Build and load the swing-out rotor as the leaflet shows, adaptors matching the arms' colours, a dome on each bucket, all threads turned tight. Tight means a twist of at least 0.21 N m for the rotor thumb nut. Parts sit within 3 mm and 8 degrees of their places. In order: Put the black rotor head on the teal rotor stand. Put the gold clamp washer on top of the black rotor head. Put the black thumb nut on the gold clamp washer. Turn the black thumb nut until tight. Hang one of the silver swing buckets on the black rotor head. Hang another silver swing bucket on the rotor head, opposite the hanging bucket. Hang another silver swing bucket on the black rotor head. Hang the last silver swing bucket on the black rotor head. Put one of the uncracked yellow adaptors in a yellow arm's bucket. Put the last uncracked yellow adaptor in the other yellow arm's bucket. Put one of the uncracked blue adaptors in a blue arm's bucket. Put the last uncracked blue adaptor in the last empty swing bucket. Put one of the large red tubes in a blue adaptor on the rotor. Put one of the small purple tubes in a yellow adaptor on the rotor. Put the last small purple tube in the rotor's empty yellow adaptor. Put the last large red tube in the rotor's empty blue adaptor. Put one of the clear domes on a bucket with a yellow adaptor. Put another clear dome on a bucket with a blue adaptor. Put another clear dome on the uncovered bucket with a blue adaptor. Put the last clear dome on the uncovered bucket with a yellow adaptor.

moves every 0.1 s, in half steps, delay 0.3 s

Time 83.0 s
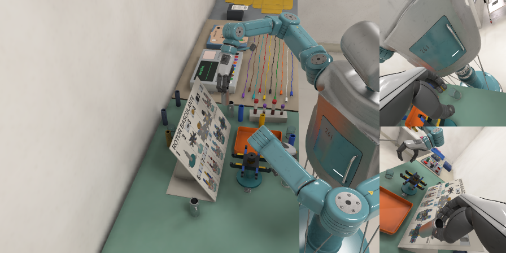C543 R529696505499600498453498412023t515526624i524564625m507565625e594662568 L570717420500600500420500440041t515481624i523426625m506425625e585672349

R502510390t502514497
R500512390500496500500
R496512388500494500500e404528433
R496514388498494500500e411524427
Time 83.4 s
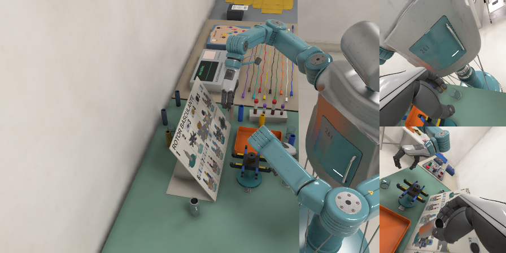C543 R531698481499600497457497410023t515526624i524564625m507565625e577668561 L570717420500600500420500440041t515481624i523426625m506425625e585672349

R498516392498494502500
R500522400498494502500
R507524424500494500500
R512526450500496500500
